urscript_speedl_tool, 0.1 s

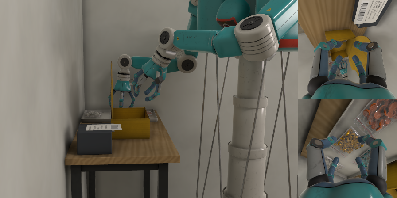R -130 324 1665, -8 100 0, 2 0 -100, 69, tips 0 -41 123, 41 0 123, 0 41 123, -42 0 123. L -22 185 1197, -45 84 30, -57 -2 -82, 44, tips 0 29 123, 28 0 123, 0 -28 123, -28 0 123. Base. Camera 368, 0 17 99, 100 -1 0

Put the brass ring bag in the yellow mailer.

speedl(in_tool([-0.010, -0.001, 0.067, -0.03, 0.10, 0.04]), a=5) # right
rq_move(133) # right
set_thumb([0.000, 0.010, 0.000]) # right
set_index([-0.011, 0.000, 0.000]) # right
set_middle([0.000, -0.011, 0.000]) # right
set_ring([0.011, 0.000, 0.000]) # right
speedl(in_tool([0.000, 0.000, 0.000, 0.00, 0.00, 0.00]), a=5) # left
rq_move(165) # left
set_thumb([0.000, 0.000, 0.000]) # left
set_index([0.000, 0.000, 0.000]) # left
set_middle([0.000, 0.000, 0.000]) # left
set_ring([0.000, 0.000, 0.000]) # left
set_base([0.000, 0.000, 0.00])
